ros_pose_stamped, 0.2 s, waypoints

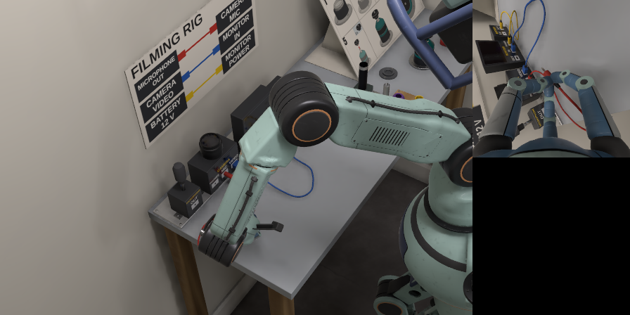R 424 49 64, 2 -78 -62, 36 59 -73, 0, tips 0 -4 141, 10 1 144, -10 1 144. Base. Camera 92 975 1309, 24 -64 -73, -96 -25 -9
pose: {position: {x: 0.4240, y: 0.0485, z: 0.0639}, orientation: {x: 0.160, y: 0.887, z: -0.425, w: 0.087}}
gripper: {position: 0.0001}
thumb: {thumb_x: 0.0000, thumb_y: -0.0041, thumb_z: 0.1410}
index: {index_x: 0.0098, index_y: 0.0013, index_z: 0.1437}
middle: {middle_x: -0.0101, middle_y: 0.0011, middle_z: 0.1437}
base: {forward: 0.0000, left: 0.0000, turn_left: 0.000}

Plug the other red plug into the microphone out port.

pose: {position: {x: 0.4345, y: 0.0455, z: 0.0632}, orientation: {x: 0.040, y: 0.893, z: -0.432, w: 0.123}}
gripper: {position: 0.0250}
thumb: {thumb_x: 0.0000, thumb_y: 0.0125, thumb_z: 0.1294}
index: {index_x: -0.0211, index_y: -0.0118, index_z: 0.1173}
middle: {middle_x: 0.0214, middle_y: -0.0118, middle_z: 0.1174}
